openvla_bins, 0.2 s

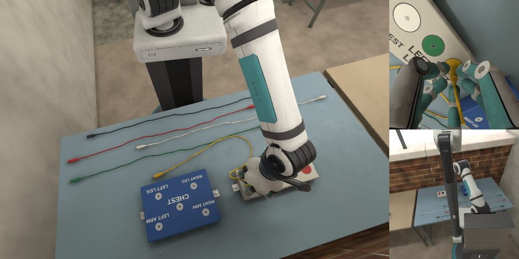R 182 167 602, -2 47 88, -97 20 -13, 24, tips 0 -24 147, 18 -5 146, 11 15 146, -10 15 146, -18 -6 146. Base. Camera 1522, -5 -46 -89

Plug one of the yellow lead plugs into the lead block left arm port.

127 128 127 129 136 123 28 128 131 128 124 129 128 126 125 128 130 125 128 131 129 128 128 128 128
